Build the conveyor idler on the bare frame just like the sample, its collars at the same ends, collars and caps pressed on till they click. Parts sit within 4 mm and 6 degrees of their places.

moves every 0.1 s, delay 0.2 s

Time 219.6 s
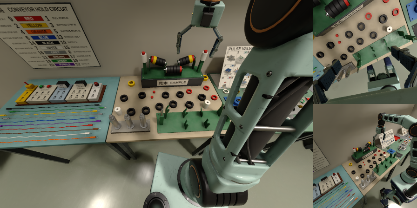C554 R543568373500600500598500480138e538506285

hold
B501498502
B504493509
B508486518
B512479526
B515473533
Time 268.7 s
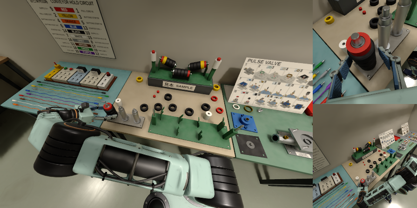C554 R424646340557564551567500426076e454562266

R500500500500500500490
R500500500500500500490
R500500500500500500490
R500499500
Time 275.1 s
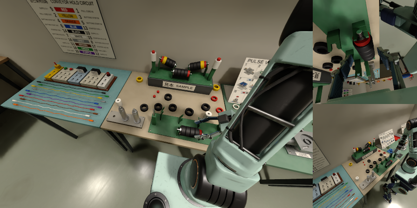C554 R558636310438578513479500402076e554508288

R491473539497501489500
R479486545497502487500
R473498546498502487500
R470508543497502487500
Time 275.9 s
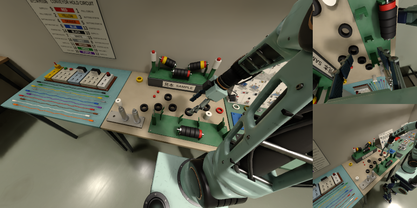C554 R548622340464593508475499403076e540502273

R472534531497503487500
R476540526497503487500e462522539
R480544521497502487500e460526538
R488539513498501490500
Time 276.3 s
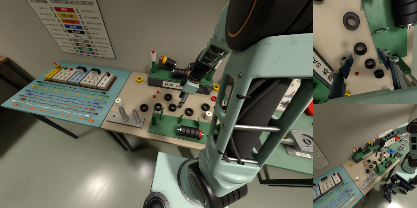C554 R534634355484599504472499404076e529507288

R495530505499501494500
R500517501
hold
hold
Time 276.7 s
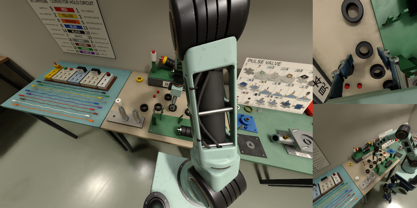C554 R528650361499600500469499405076e516517301

hold
R500510500
R500520500
R501520500
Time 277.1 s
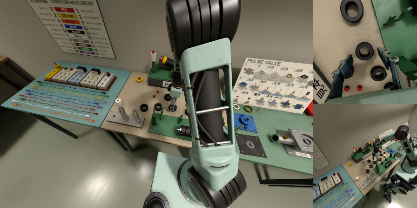C554 R528651362500600500469500405076e516518302

R501515500
R500508500
hold
R500500500
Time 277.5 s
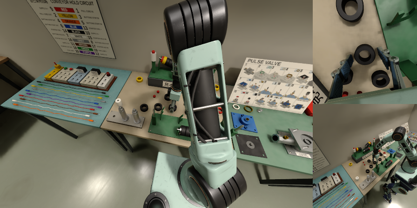C554 R528659362500600500469500405076e515522307

R500500500500500500460
R500500500500500500460
R500500500500500500460
R500500500500500500460
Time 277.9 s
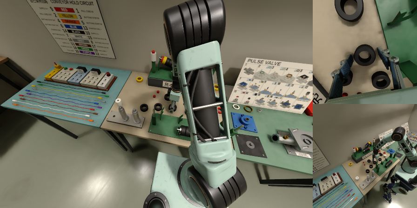C554 R528660362500600500469500405075e515522307

R500500500500500500490
R500500500500500500490
R500500500500500500490
hold
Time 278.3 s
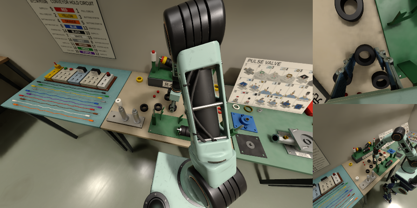C554 R528660362500600500469500405058e515522307

R499493500
R496480500500498500500
R488467500500494500500
R475461501500488500500
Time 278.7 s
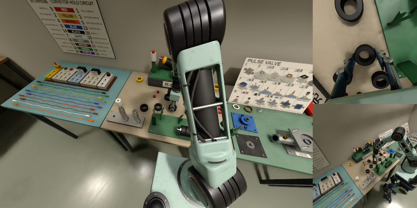C554 R528659362500600500469500405058e515521306

R464460501500483499500
R459463501499482499500
R456467500499482500500
R455469500500482501500
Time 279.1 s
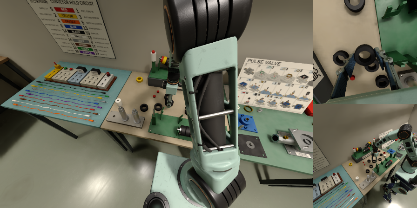C554 R518643362500600501486501401058e514515296

R453471498500482501500
R451472497500482500500
R450475496500482500500
R451477494499482500500
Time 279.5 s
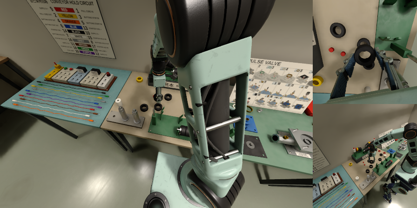C554 R498629361500600500513500401058e512511288

R450479491499482501500
R450482489500483501500
R451487484500482500500
R451492476500482500500
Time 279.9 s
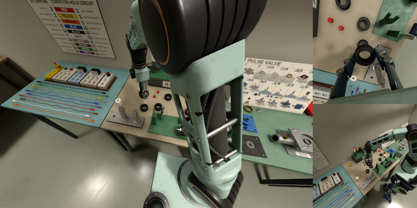C554 R476618358500600499540499408058e508511285

R461499473500485501500
R475505474500489501500
R489507482500493501500
R496504492
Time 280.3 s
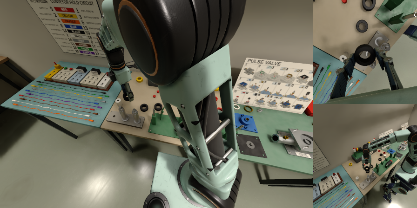C554 R456615348501600500562500422058e504512282

hold
hold
hold
hold
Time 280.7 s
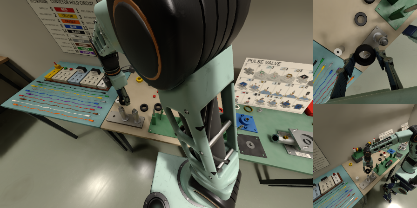C554 R453616344500600500567500426058e503511280

R493501493
R486503487
R484509485
R486515487
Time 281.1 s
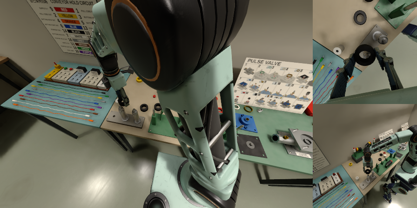C554 R451617342500600500567500426058e503512280

R491517492
R496517496
R499515499e493504501
R500514500
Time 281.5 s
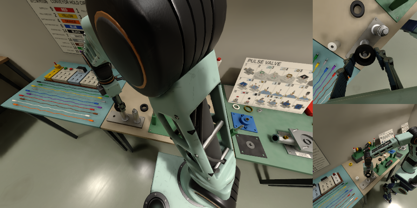C554 R446623337500600500567500426058e500513279

R500515500
R501519500
R500529500
R500538500
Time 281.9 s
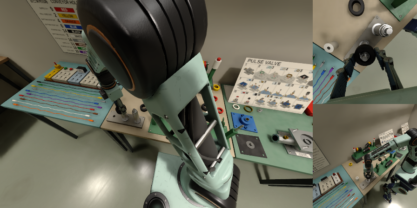C554 R446630337500600500567500426058e497515280

R500541500
R500538500
R500527500
R500517500
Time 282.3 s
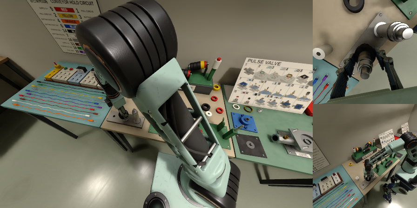C554 R446646337500600500567500426058e491520285

R500507500
hold
hold
R500501500500500500516
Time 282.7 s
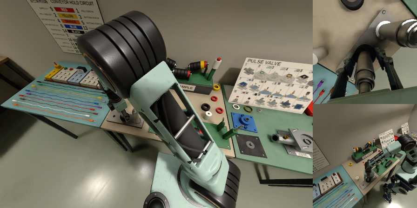C554 R446653337500600500567500426058e488523287

hold
hold
hold
R500499500
hold
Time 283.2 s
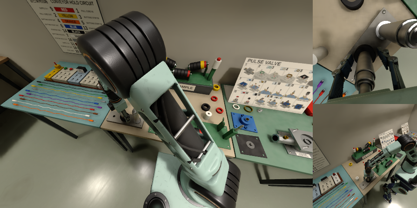C554 R446653337500600500567500426074e488524287

R500493500
R500480500
R500465501
R501453501
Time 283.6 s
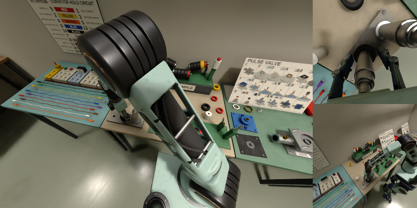C554 R446652337500600500567500426074e489523287

R504448502
R505446504
R509449508
R515454512
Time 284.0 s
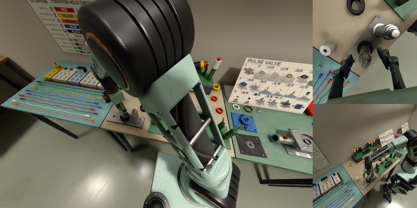C554 R447633337499600500567501426074e496516282

R522471516
R527493522
R530516525
R528532523
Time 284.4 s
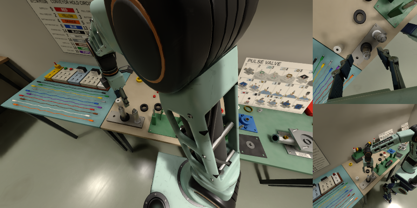C554 R453614342499600500567501426074e504511279

R526541521
R525546519
R522546518
R520547516
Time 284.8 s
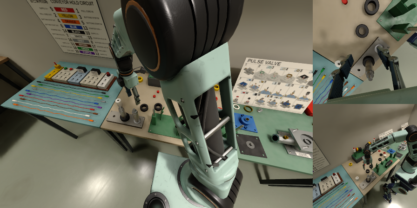C554 R465626353500600500567500426074e504513286

R516542513e491517521
R511533509
R507521505
R503509502
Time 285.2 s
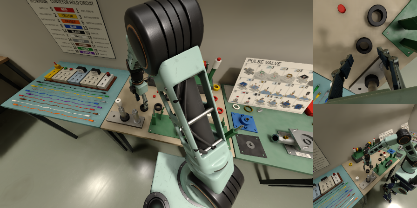C554 R474646360500600499567500426074e501521297

hold
hold
hold
R500510499
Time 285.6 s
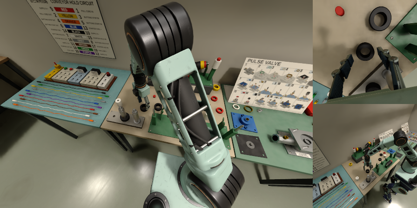C554 R476652361500600500567500426074e500523300

R499519498
R499521499
R500516500
R500508500
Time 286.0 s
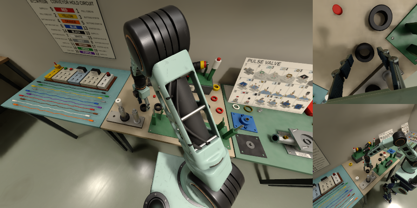C554 R475656361500600500567500426074e499525301

hold
hold
R500500500500500500460
R500500500500500500460
